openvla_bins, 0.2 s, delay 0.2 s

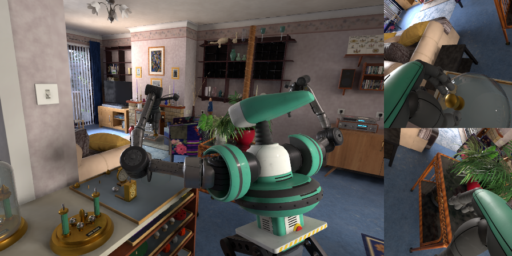R 527 -85 1253, -3 97 23, -47 -21 86, 96, tips 15 -12 123, 21 106 124, 4 106 125, -13 107 122, -28 104 102. L -182 7 1060, -3 97 22, 24 23 -94, 34, tips 15 -22 125, 24 -71 125, 6 -72 125, -10 -40 66, -21 -39 60. Base. Camera 1332, 4 -97 -22

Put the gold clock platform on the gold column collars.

128 128 128 128 128 128 255 128 128 128 128 128 128 128 128 128 128 128 128 128 128 128 128 128 128 128 128 128 50 128 125 128 128 130 128 128 131 128 128 128 128 128 128 128 128 128 128
